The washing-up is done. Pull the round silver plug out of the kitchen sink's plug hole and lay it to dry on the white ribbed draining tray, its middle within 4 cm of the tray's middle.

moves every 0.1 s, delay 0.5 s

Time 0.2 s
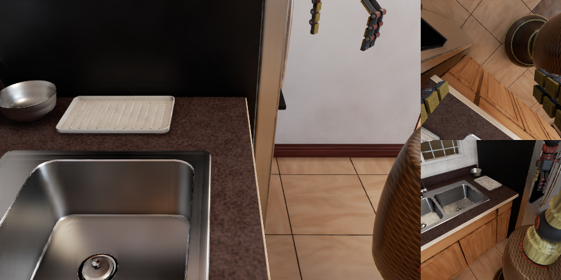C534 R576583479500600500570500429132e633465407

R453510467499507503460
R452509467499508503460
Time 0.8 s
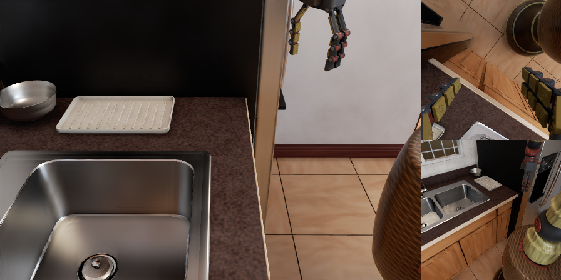C534 R553589463498600500562501422093e626466409

R453509467499510504500
R453510468498510504500
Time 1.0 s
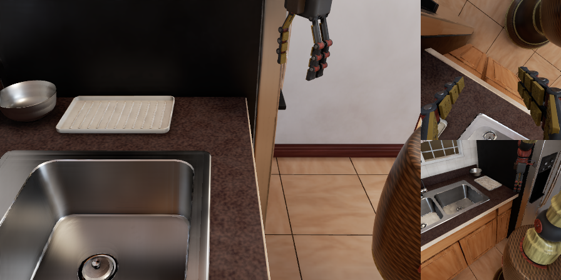C534 R543591456497600499558502418085e621467410

R453510468498510504500
R452510468498510504500
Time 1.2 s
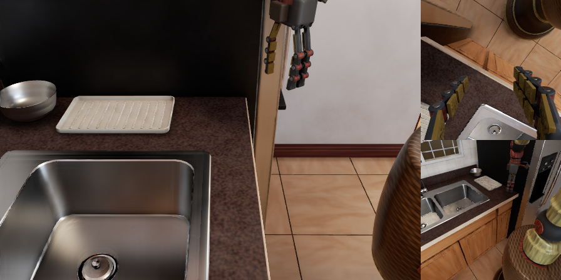C534 R534593450495600499552502415068e616469411

R452509468498510504500
R452510468498510504500
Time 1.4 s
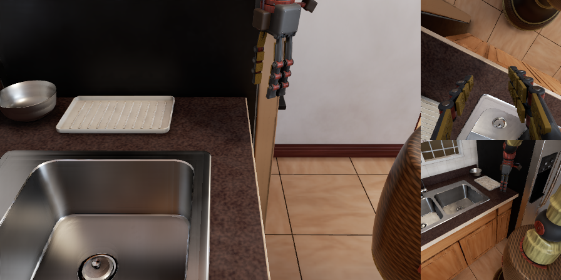C534 R524596443493600499546502411060e610470411

R452511468499510504500
R453512468499510504500
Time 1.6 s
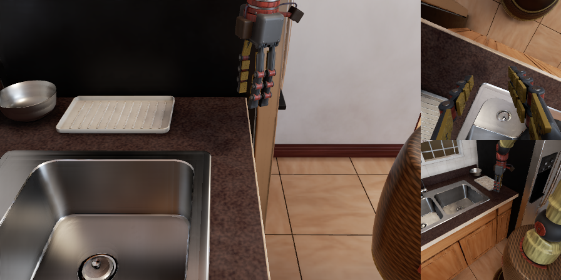C534 R515598436491600498540502408060e604472410

R453513469499509503500
R453515470498509503500
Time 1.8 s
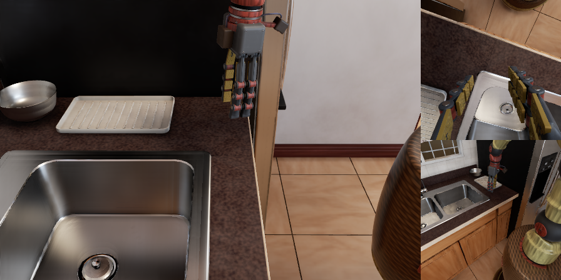C534 R505600430489599498533502406060e598475410

R453517471498508504500
R454519471499507504500
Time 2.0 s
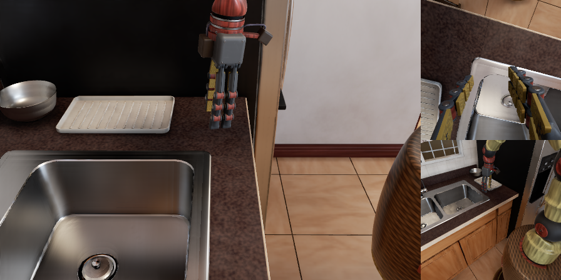C534 R495603423487599498526502404060e591478408

R455521471499506503500
R456523472499506503500
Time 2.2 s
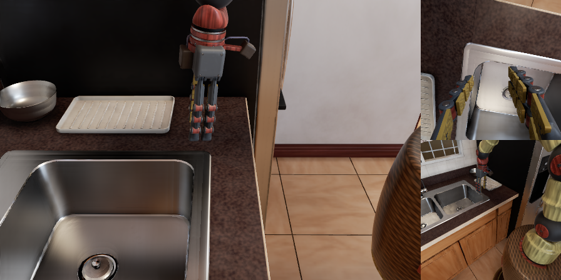C534 R486606416486599499520502402060e584481406

R457527474499505502500
R458530476
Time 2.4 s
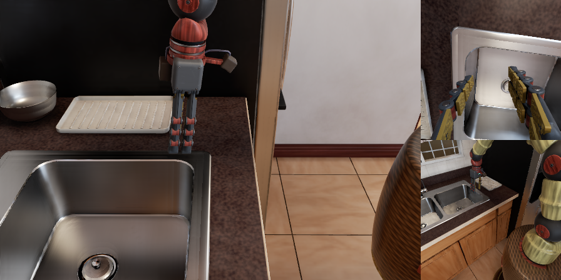C534 R476610410484599499514501401060e576486404

R461535478
R463539480500500502500
